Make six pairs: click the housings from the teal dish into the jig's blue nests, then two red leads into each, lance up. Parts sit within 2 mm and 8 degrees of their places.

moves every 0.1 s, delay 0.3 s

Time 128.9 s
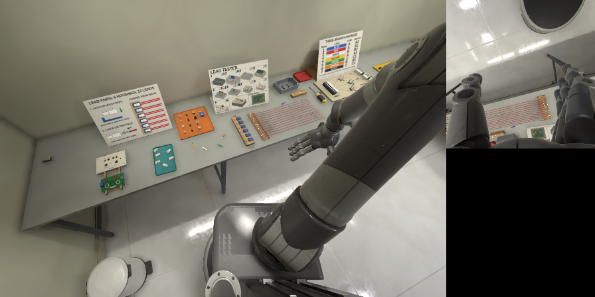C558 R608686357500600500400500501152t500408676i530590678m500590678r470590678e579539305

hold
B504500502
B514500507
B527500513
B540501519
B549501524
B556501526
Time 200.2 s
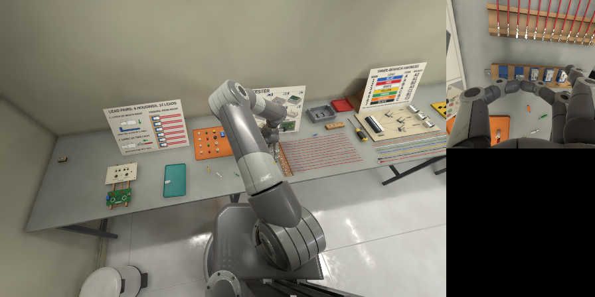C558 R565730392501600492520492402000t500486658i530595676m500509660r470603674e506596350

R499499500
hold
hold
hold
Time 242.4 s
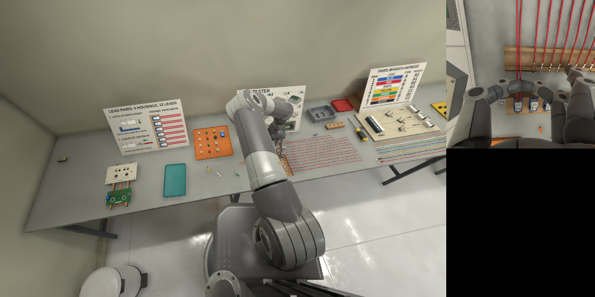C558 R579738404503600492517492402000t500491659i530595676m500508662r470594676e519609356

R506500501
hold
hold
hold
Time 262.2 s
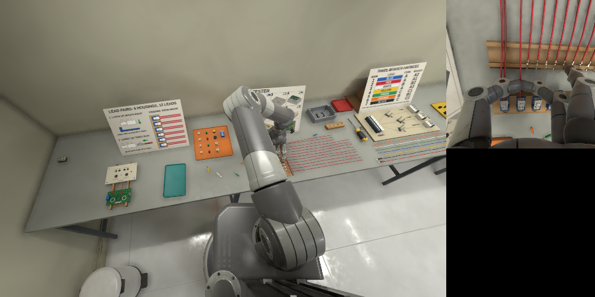C558 R579738396503600493518492402000t500491659i530595676m500508662r470594676e517606355

R502500501
hold
R500499500
hold
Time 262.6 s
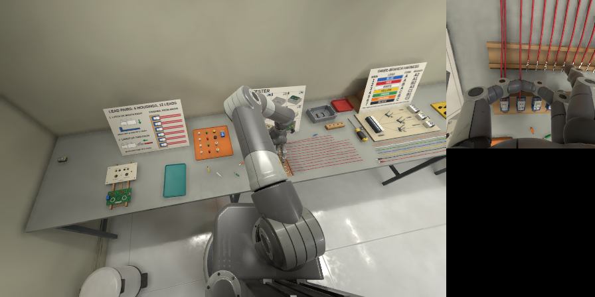C558 R579738396503600493518492402000t500491659i530595676m500508662r470594676e517606355

hold
R499499500t500516488
R498499499t500511491i500508496m500479485r500508496
Rt500502496i500517491m500493494r500517491
Rt500495499i500523487m500504498r500523486
Rt500494499i500517489m500506499
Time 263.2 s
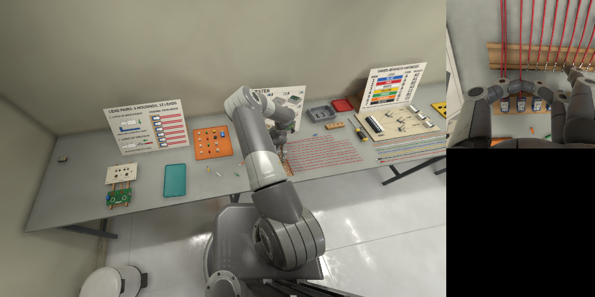C558 R579738396503600493518492402000t500491659i530595676m500508662r470594676e517606355

R500498500t500494500i500515489m500507500r500514490
R505493500t500497500m500503500r500509493
R512488500499501500500r500506495
R524492501497501500500
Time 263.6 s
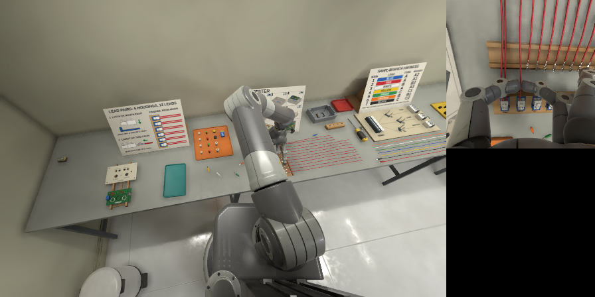C558 R579738396503600493518492402002t500486658i530617663m500512660r470617663e517606355

R536499502496500500500
R542504501496501500500
R540505501497501500500
R529510501498500500500
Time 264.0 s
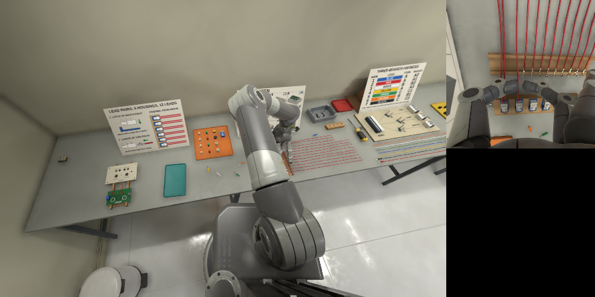C558 R587735397503599490518489402006t500484658i530624657m500513660r470624657e521605356

R516515501498500500500
R507515500
R502511500
R500506500501500500500
